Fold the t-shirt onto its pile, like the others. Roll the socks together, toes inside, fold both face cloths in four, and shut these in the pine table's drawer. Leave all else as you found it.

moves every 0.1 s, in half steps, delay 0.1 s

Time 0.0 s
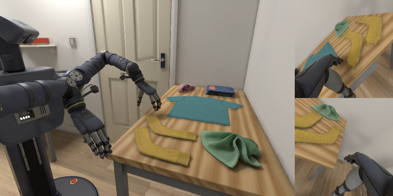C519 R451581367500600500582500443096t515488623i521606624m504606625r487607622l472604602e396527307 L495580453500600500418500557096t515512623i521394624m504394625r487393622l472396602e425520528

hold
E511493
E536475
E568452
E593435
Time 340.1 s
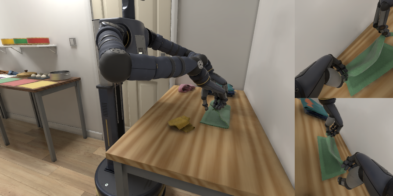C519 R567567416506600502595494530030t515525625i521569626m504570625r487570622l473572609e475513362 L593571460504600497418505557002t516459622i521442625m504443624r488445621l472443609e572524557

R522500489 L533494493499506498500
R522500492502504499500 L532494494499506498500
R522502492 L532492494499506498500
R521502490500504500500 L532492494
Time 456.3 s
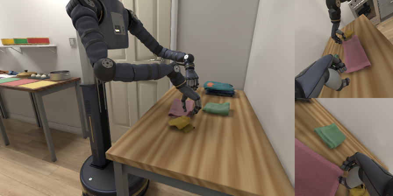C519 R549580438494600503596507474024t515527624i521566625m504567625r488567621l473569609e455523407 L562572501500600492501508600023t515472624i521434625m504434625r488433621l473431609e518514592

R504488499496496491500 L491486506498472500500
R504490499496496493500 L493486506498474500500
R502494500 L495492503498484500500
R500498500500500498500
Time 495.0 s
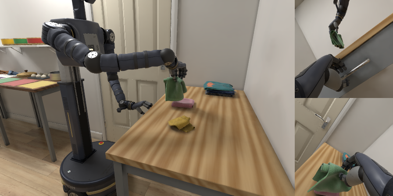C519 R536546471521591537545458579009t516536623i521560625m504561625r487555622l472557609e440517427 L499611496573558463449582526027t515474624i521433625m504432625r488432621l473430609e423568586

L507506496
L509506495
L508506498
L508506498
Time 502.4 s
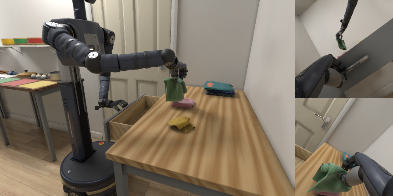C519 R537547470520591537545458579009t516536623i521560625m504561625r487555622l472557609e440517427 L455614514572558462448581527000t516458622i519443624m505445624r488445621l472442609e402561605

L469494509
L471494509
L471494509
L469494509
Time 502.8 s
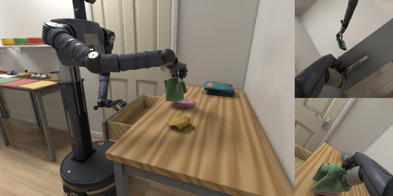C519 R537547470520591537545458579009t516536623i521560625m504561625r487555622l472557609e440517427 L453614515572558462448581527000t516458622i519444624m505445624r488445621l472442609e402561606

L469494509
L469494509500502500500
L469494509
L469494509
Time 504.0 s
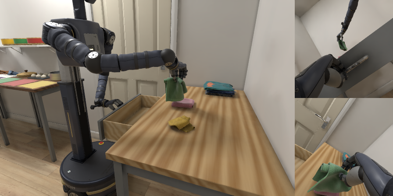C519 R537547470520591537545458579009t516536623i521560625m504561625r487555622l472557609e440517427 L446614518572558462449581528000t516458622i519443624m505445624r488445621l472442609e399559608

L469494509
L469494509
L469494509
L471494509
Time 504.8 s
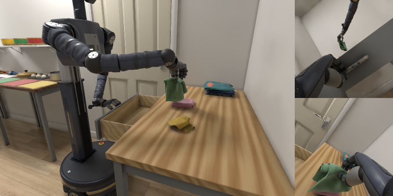C519 R537547470520591537545458579009t516536623i521560625m504561625r487555622l472557609e440517427 L441614519572558462449581528000t516458622i519443624m505445624r488445621l472442609e397558609

L469494509
L469494509
L469494509
L469494509
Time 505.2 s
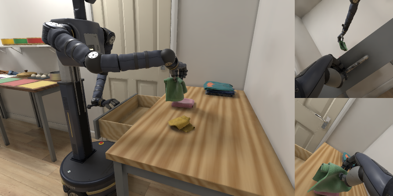C519 R537547470520591537545458579009t516536623i521560625m504561625r487555622l472557609e440517427 L439614520572558462449581528000t516458622i519443624m505445624r488445621l472442609e396558609

L469494509
L469494509
L471494509
hold
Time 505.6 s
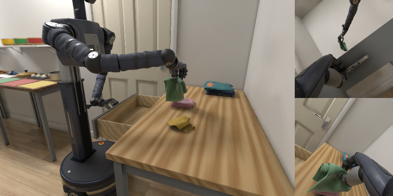C519 R536547470520591537545458579009t516536623i521560625m504561625r487555622l472557609e440517427 L437614521572558462449581528000t516458622i519443624m505445624r488445621l472442609e396557610

hold
hold
R474496531501498497500
R453496558501496497500
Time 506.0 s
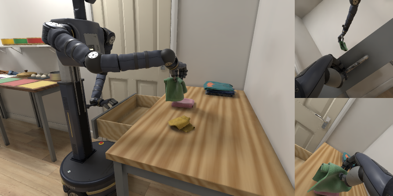C519 R536547471521591537545458579009t516536623i521560625m504561625r487555622l472557609e440517427 L436614522572558462449581528000t516458622i519443624m505445624r488445621l472442609e395557610

R443496568501496497500
R444494570503496497500
R444496570504496499500
R446498569504496499500e480516489
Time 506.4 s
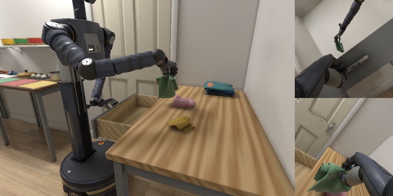C519 R525546486521590539542456579009t516536623i521560625m504561625r487555622l472557609e433524423 L436614522572558462449581528000t516458622i519443624m505445624r488445621l472442609e395557610

R450502570503496497500
R455508570504496499500
R459508569504496499500
R459508571504496499500
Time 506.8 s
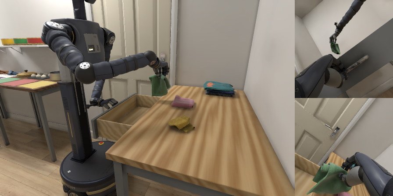C519 R515548501521589542539453579009t516536623i521560625m504561625r487555622l472557609e430528423 L436614522572558462449581528000t516458622i519443624m505445624r488445621l472442609e395557610

R457510572503496497500
R457510572503496497500
R457508572504496499500
R461510569504496499500e503512516
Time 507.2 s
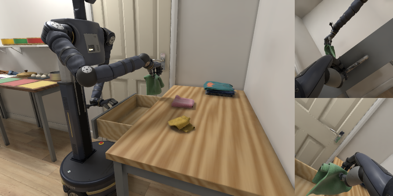C519 R506550517520587545536451579009t516536623i521560625m504561625r487555622l472557609e429532426 L436614522572558462449581528000t516458622i519443624m505445624r488445621l472442609e395557610

R466522559504496499500
R472534546
R475540541501496497500
R476540543503496497500
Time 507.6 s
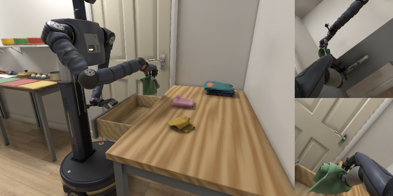C519 R500556529520586547534449579009t516536623i521560625m504561625r487555622l472557609e429536430 L436614522572558462449581528000t516458622i519443624m505445624r488445621l472442609e395557610

R476540543
R477540541502498499500
R484544528
R491548513
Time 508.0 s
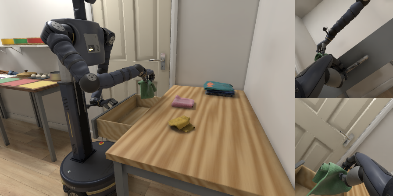C519 R496566538519585549532447579009t516536623i521560625m504560625r487555622l472557609e427542436 L436614522572558462449581528000t516458622i519443624m505445624r488445621l472442609e395557610

R494550508501500497500
R496550508
R496550508
R496548508
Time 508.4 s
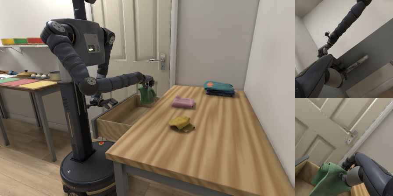C519 R495577540520585549532447579009t516536623i521560625m504560625r487555622l472557609e424547440 L436614522572558462449581528000t516458622i519443624m505445624r488445621l472442609e395557610

R495542504
R496536499
R497532499
R495532497
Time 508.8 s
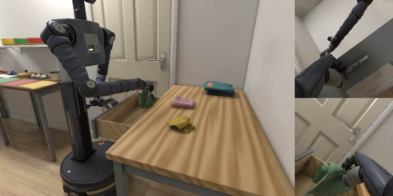C519 R495587540520585549532447578009t516536623i521560625m504560625r487555622l472557609e421551444 L436614522572558462449581528000t516458622i519443624m505445624r488445621l472442609e395557610

R492522488
R487512479
R485508473
R485510473
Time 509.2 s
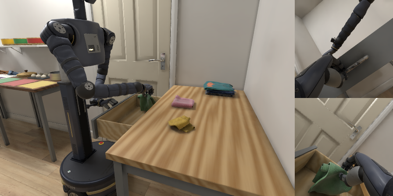C519 R493592537520585549532447578009t516536623i521560625m504560625r487555622l472557609e418553444 L436614522572558462449581528000t516458622i519444624m505445624r488445621l472442609e395557610

R488510474e488498481
R489508476e490498482
R489510476498500501500
R488514481
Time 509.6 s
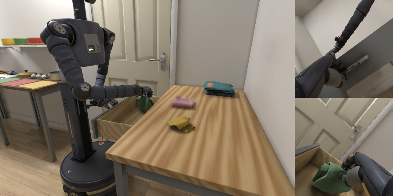C519 R491594531520585549532447579009t516536623i521560625m504560625r487555622l472557609e415553440 L436614522572558462449581528000t516458622i519444624m505445624r488445621l472442609e395557610

R488514481
R488514483498500501500
R490514482
R490514482
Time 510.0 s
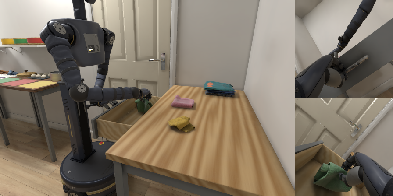C519 R489598527520585548532448579009t516536623i521560625m504560625r487555622l472557609e412554438 L436614522572558462449581528000t516458622i519443624m505445624r488445621l472442609e395557610

R493508490
R495502497
hold
hold
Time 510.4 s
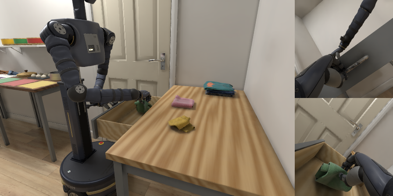C519 R489600525520586548532448579009t516536623i521560625m504560625r487555622l472557609e410554438 L436614522572558462449581528000t516458622i519443624m505445624r488445621l472442609e395557610

hold
hold
R496496501
hold
R496496501
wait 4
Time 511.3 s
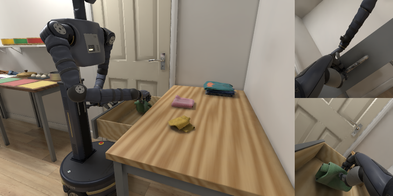C519 R488599525520586548532448579009t516536623i521560625m504560625r487555622l472557609e410554438 L436614522572558462449581528000t516458622i519443624m505445624r488445621l472442609e395557610

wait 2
R494508494498498501500
R492518488496498501500
R493522483496500501500
R492520481
R492520481496500501500
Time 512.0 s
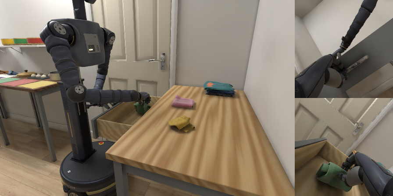C519 R488603522518587546532450581009t516536623i521560625m504560625r487555622l472557609e409555437 L436614522572558462449581528000t516458622i519444624m505445624r488445621l472442609e395557610

R493522483
R493522483496500501500
R491520484496500501500
R493518485496500501500
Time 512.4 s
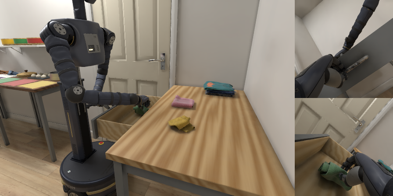C519 R486608518517588544533452582009t516536623i521560625m504560625r487555622l472557609e408555437 L436614522572558462449581528000t516458622i519444624m505445624r488445621l472442609e395557610

R494516487496500501500
R493514490494500502500
R493514490
R495514489496500501500
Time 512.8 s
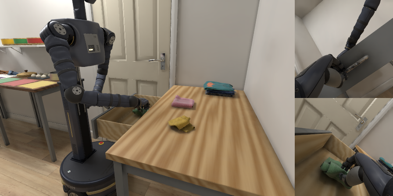C519 R485612515516590541533455583009t516536624i521560625m504560625r487555622l472557609e407555437 L436614522572558462449581528000t516458622i519443624m505445624r488445621l472442609e395557610

R495514489494500502500
R495512489
R493514490496500501500
R493514490494500502500
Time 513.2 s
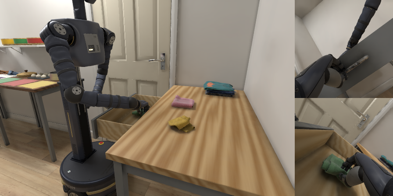C519 R485615512515591539534458584009t516536624i521560625m504560625r487555622l472557609e407555436 L436614522572558462449581528000t516458622i519444624m505445624r488445621l472442609e395557610

R495512491
R496508495
hold
hold
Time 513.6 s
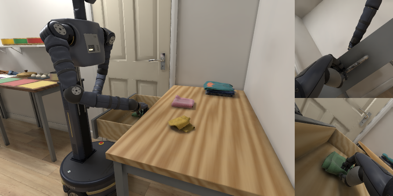C519 R484619510514592537534461585009t516536624i521559625m504560625r487555622l472557609e406555436 L436614522572558462449581528000t516458622i519444624m505445624r488445621l472442609e395557610

hold
R499500503490500503500t500505498i500496499e516488491
R499502504483500505500t500505499m500499500e527480487
R502504506483500505500t499502499i500499500m501500500r500502500l500503500
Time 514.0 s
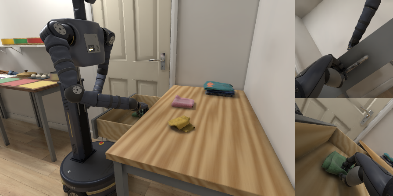C519 R484619510513594532535465587009t516535624i521559625m504560625r487555622l472557609e408555436 L436614522572558462449581528000t516458622i519443624m505445624r488445621l472442609e395557610

R500506506485500505500t499497500i500503500m500503500r500507500l500507500
R499504504489500504500t499492500i500507500m500507500r500508500l499510500
R499500503492500502500t499494501i500505501m500505501r500509500l500508500
R497500505t500491501i500510501m500509501r500512500l500509500
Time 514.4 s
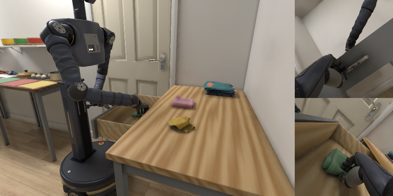C519 R484620511510597523536475590018t515530624i521563625m504563624r487561621l472565609e413551435 L436614522572558462449581528000t516458622i519443624m505445624r488445621l472442609e395557610

R497500505498500501500t500495500m500507501r500511500
R499500504499500503500t500494500i500512500m499511501r500509500l500507500
R499500503496498501500t500498500i500507500m499506501r500501500l500502500
R499500503t500495500i500510499m500509500r500503500l500505500
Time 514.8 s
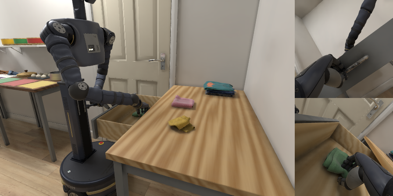C519 R484620511509597521536477590034t515523624i521573626m504573625r487573621l472573609e414551435 L436614522572558462449581528000t516458622i519444624m505445624r488445621l472442609e395557610

R499498504498500501500t500496500m500507500
Rt500494500i500508499m500509499r500505500l500506500
R499498503496500501500t500495500i500506500m500508500r500505500l500505500
R496490501
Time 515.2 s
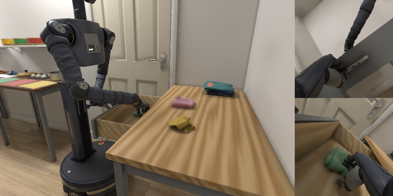C519 R485620511508598520536479591048t515518624i521581624m504581625r487576621l472578609e415550435 L436614522572558462449581528000t516458622i519444624m505445624r488445621l472442609e395557610

R496480501500502500500t500497500r500503500l500503500
R497476499500504500500i500498500m500499500
R497472499t500498500i500496501m500496500
R495466497500506500500m500495500e501486477
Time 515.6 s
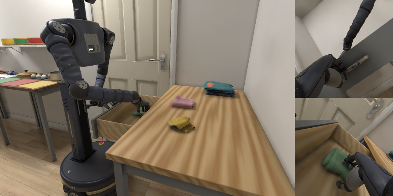C519 R484616511508598519538480590054t515515624i521583625m504584625r487580621l472582609e415549433 L436614522572558462449581528000t516458622i519444624m505445624r488445621l472442609e395557610

R496460493500510500500
R495456491500510500500i500498500
R496456493499510498500i500499500l500501500
R496456493499510498500
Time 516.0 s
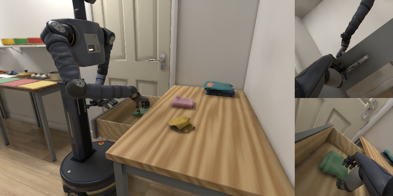C519 R484608510509598518543480588051t515514624i521580626m504580625r487580621l472582609e414546428 L436614522572558462449581528000t516458622i519444624m505445624r488445621l472442609e395557610

R496456493500510500500t500499500i500501500r500501500
R494456494500510500500
R494460494500508500500
R497474497500506500500
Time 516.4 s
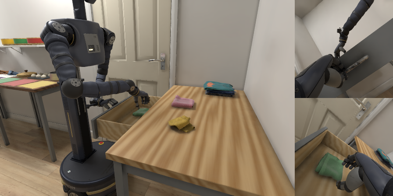C519 R483598508511598517550480584052t515514624i521580626m504580625r487581621l472583609e412545424 L436614522572558462449581528000t516458622i519444624m505445624r488445621l472442609e395557610

R498490501
hold
hold
R503474495500510500500i500499500
R507450489502522499500t500502500r500499500
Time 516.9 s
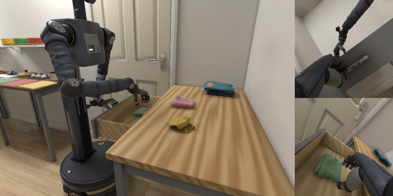C519 R483596508511598517552480583052t515513624i521580626m504580625r487581621l472583609e411545423 L436614522572558462449581528000t516458622i519444624m505445624r488445621l472442609e395557610

R507442487502528499500t500501500
R507442487500528500500i500499500l500499500
R509442489499526498500m500499500
R512444490499528498500t500501500m501500500
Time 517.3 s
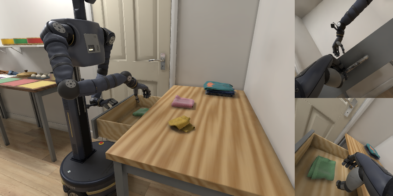C519 R486585505514598515566479572051t515514624i521580626m504580625r487580621l472583609e408546422 L436614522572558462449581528000t516458622i519444624m505445624r488445621l472442609e395557610

R527458487500532500500t501500500m500499500
R543472485500534500500t500501500i500499500
R552478484500536500500
R554478483500536500500
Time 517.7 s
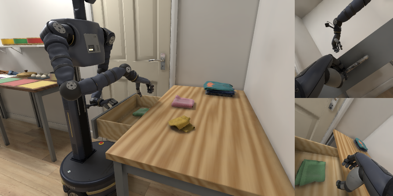C519 R492576501517598512581479554050t515515624i521579626m504579625r487580621l472582609e409548426 L436614522572558462449581528000t516458622i519444624m505445624r488445621l472442609e395557610

R554478483499536498500
R553478482497536499500m500499500r500499500l500499500
R552478484497536499500
R554480483499536498500i500499500m501500500
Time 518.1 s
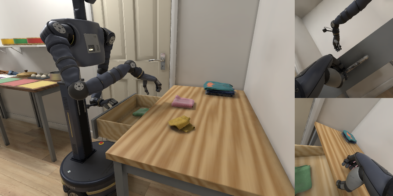C519 R505572497519598507593479530049t515515624i521578626m504579625r487580621l472582609e415550434 L436614522572558462449581528000t516458622i519444624m505445624r488445621l472442609e395557610

R556492485499536498500m500499500
R561506487500536500500m500499500r500499500l500499500
R564512489500536500500t500501500e540490548
R564512489499536498500i500499500
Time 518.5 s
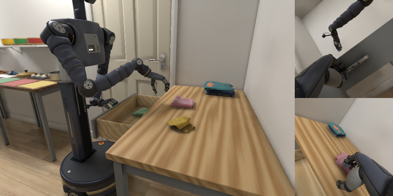C519 R518570493520598501598480503048t515515624i521578626m504578625r487579621l472581609e423550445 L436614522572558462449581528000t516458622i519444624m505445624r488445621l472442609e395557610

R564512489499536498500
R562514489497534499500e547474544
R550526491497520499500e541468519
R533534492e525474501
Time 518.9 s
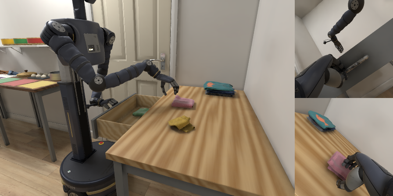C519 R533574490520598496595480476046t515516624i521577626m504578625r487578621l472580609e432546455 L436614522572558462449581528000t516458622i519444624m505445624r488445621l472442609e395557610

R513522496e511486496
R502504499e503496497
hold
hold
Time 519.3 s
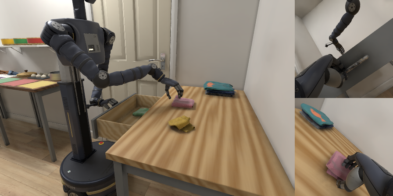C519 R538579489520598494594479474046t515516624i521577626m504578625r487578621l472580609e436542455 L436614522572558462449581528000t516458622i519444624m505445624r488445621l472442609e395557610

R496508501500502500500
R496518501e501498496
R498522501e504494492
R499520498e502494493
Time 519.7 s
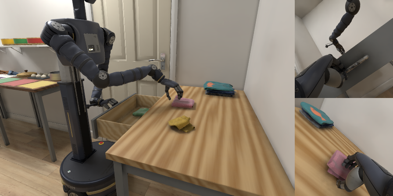C519 R538581489520598494594479473046t515516624i521577626m504578625r487578621l472580609e436542455 L436614522572558462449581528000t516458622i519444624m505445624r488445621l472442609e395557610

R496512501e501498497
hold
hold
R498496501
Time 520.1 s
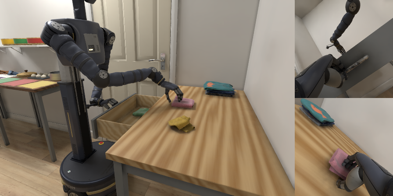C519 R538584489520598494594479473046t515516624i521577626m504578625r487578621l472580609e436542454 L436614522572558462449581528000t516458622i519444624m505445624r488445621l472442609e395557610

hold
R498500501
hold
R496500501
R498500501
